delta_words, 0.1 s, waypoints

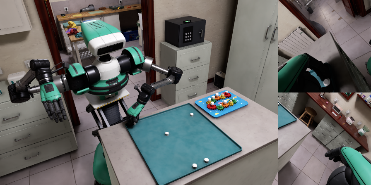R -393 517 722, -1 100 0, 50 0 -87, 96, tips 15 -12 123, 21 106 124, 4 106 125, -13 107 122, -28 104 102. L -89 774 926, 0 100 -1, 85 0 53, 15, tips 15 -29 125, 24 -59 126, 7 -60 126, -10 -40 66, -21 -39 60. Base. Camera 1665, -4 52 85, 100 7 0

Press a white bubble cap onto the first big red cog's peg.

R right 1 L left 1 away 1 tipaway 0 close 15t501490498i500503499m500501500r500500497l501500497 B500500500
